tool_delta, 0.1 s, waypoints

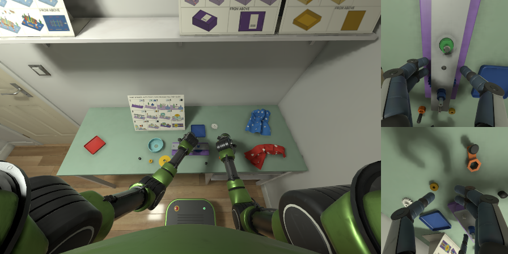R 219 910 430, 0 98 20, -42 18 -89, 38, tips 0 -28 145, 12 27 147, -12 27 147. L -1 938 430, 0 100 0, 0 0 100, 61, tips 0 40 145, 12 -38 147, -12 -39 146. Base. Head 0 57. Camera 1796, 0 84 54, 100 0 0

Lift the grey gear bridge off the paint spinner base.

R500500500499500500501i500500500m500500500 L500500500499499500490t500495500i500505500m500505500 B500500500 E499500
